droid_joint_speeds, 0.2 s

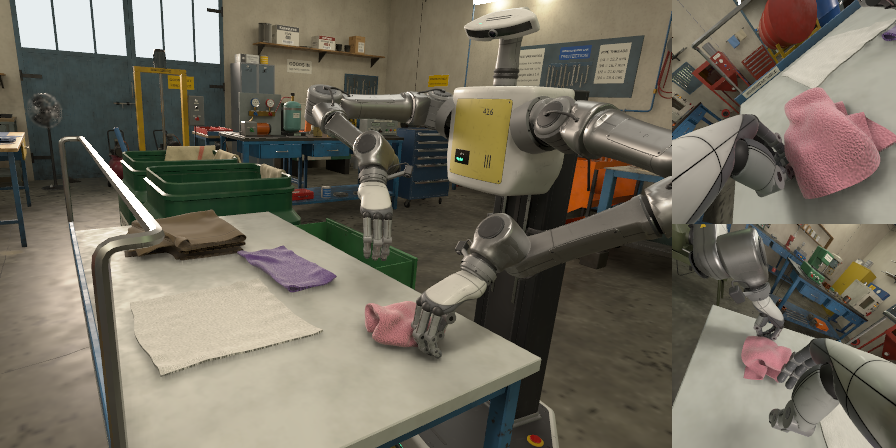R joints 89 27 -96 113 49 -42 58, 509 171 929, 0 0 -100, 40 92 0, 38, tips 14 23 134, 25 78 135, 6 77 135, -11 78 131. L joints 26 84 -71 126 4 -48 95, 508 386 815, 7 0 -100, -99 -7 -7, 0, tips 18 -49 131, 26 -62 135, 5 -61 134, -11 -57 132. Torso joints 720. Base. Camera 977 976 1236, -40 -88 -26, -92 40 4

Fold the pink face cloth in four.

[0.00, 0.00, 0.00, 0.00, 0.00, 0.00, 0.00, 0.63, 0.000, 0.000, 0.000, 0.000, 0.000, 0.000, 0.000, 0.000, 0.000, 0.000, 0.000, 0.000, 0.01, -0.01, 0.00, 0.00, 0.01, -0.01, -0.01, 1.00, 0.001, -0.007, -0.001, 0.000, 0.000, 0.000, -0.001, 0.005, -0.001, 0.000, 0.008, 0.000, 0.000, 0.000, 0.000, 0.00]
